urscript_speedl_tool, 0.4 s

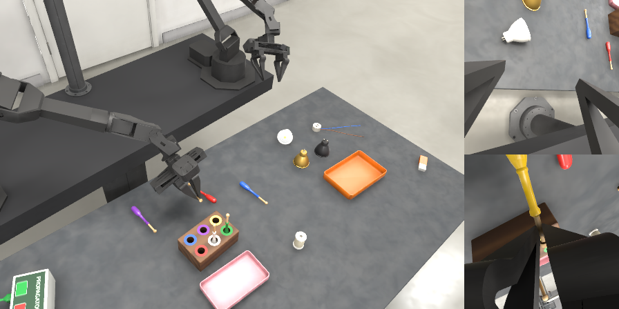R -48 773 600, 51 83 -25, 73 -25 64, 4. L 161 687 1019, 8 72 -69, -83 -34 -45, 66. Camera 855, 4 72 70, 100 -6 0

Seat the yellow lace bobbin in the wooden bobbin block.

speedl(in_tool([-0.096, 0.024, -0.056, 0.14, -1.10, -0.23]), a=5) # right
rq_move(255) # right
speedl(in_tool([0.000, 0.000, 0.000, 0.00, 0.00, 0.00]), a=5) # left
rq_move(0) # left
